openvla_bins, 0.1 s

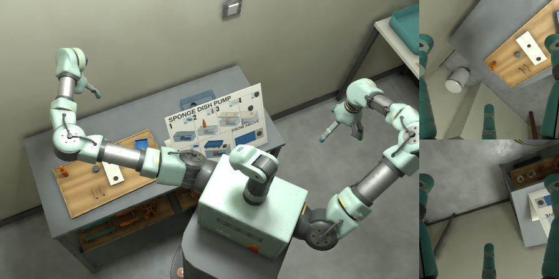R 474 -40 1561, -4 47 88, -90 -40 17, 142, tips 0 -82 147, 71 41 147, -71 41 147. L -492 -155 1554, -22 40 89, 96 -9 28, 142, tips 0 82 147, 71 -41 147, -71 -41 147. Base. Camera 2477, 4 -47 -88

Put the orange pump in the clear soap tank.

128 128 128 128 128 128 255 128 128 128 128 128 128 128 128 128 116 144 131 128 127 119 255 128 128 128 128 128 128 128 128 128 128 128 128
